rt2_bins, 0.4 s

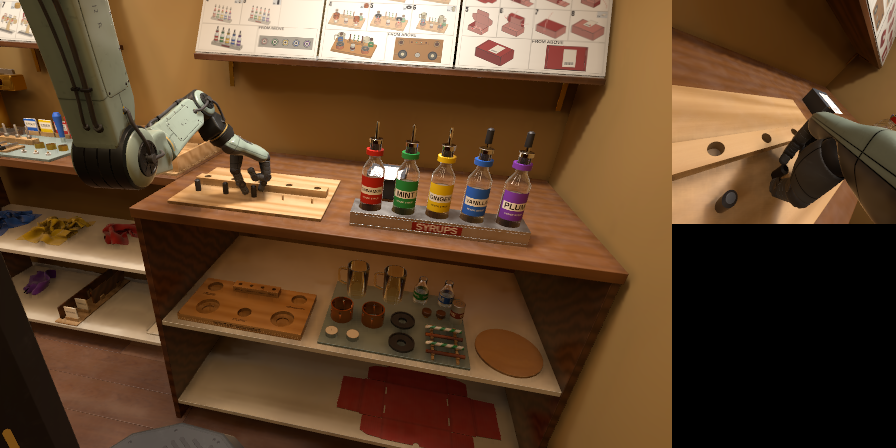R 507 234 38, 4 -1 -100, 94 -33 5, 13, tips 20 33 149, 21 79 151, 8 52 89, -13 48 79. Base. Camera -76 -617 439, 66 60 -45, 69 -72 4

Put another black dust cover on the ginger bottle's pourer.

0 128 128 127 128 128 128 226 128 128 128 128 128 128 128 128 128 128 128 128 128 128 128
